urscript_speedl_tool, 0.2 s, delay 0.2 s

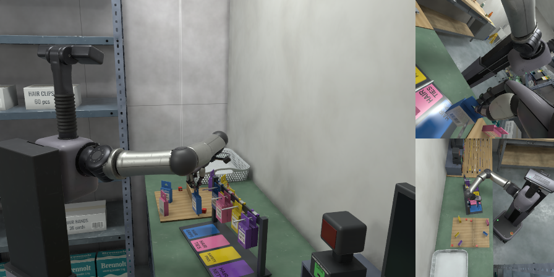R -40 517 1225, -1 100 1, -93 0 -37, 0, tips 12 34 105, 20 45 106, 6 45 105, -8 36 48. Base. Camera 721, 0 26 97, 100 -1 0

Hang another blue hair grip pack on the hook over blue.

speedl(in_tool([0.003, -0.006, 0.001, 0.00, 0.00, 0.00]), a=5)
rq_move(255)
set_thumb([0.000, 0.000, 0.000])
set_index([0.000, 0.000, 0.000])
set_middle([0.000, 0.000, 0.000])
set_ring([0.000, 0.000, 0.000])
set_base([0.000, 0.000, 0.00])
